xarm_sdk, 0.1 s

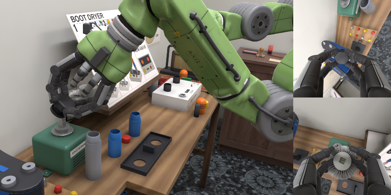R 627 194 233, 57 14 -81, 23 -97 -1, 36, tips 18 -26 147, 18 26 146, -18 29 147, -18 -29 147. L 527 403 283, 59 17 -79, -79 -7 -61, 14, tips 19 14 146, 18 -16 146, -18 -16 146, -18 15 146. Base. Camera 239 798 492, 30 -88 -38, -93 -35 7
right.set_servo_cartesian([626.5, 193.6, 233.5, -179.6, -36.1, 12.9])
right.set_gripper_position(240)
right.move_thumb(18.4, -25.8, 146.5)
right.move_index(18.4, 25.8, 146.5)
right.move_middle(-18.4, 29.2, 146.9)
right.move_ring(-18.4, -28.9, 146.8)
left.set_servo_cartesian([527.0, 403.2, 283.3, -142.4, 5.3, -80.6])
left.set_gripper_position(92)
left.move_thumb(18.9, 13.6, 145.6)
left.move_index(18.4, -16.0, 145.9)
left.move_middle(-18.4, -16.3, 145.9)
left.move_ring(-18.4, 14.9, 146.0)
base.move(0.0, 0.0, 0.0)

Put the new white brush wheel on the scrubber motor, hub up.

right.set_servo_cartesian([666.5, 224.0, 232.5, -179.3, -38.4, 18.7])
right.set_gripper_position(243)
right.move_thumb(18.4, -26.2, 147.0)
right.move_index(18.4, 26.1, 146.6)
right.move_middle(-18.4, 7.7, 140.9)
right.move_ring(-18.4, -6.4, 140.3)
left.set_servo_cartesian([527.1, 403.1, 283.3, -142.5, 5.2, -80.6])
left.set_gripper_position(0)
left.move_thumb(17.5, 1.2, 140.3)
left.move_index(23.4, 2.0, 137.9)
left.move_middle(-13.4, 2.7, 137.9)
left.move_ring(-13.4, -4.1, 138.0)
base.move(0.0, 0.1, 0.0)
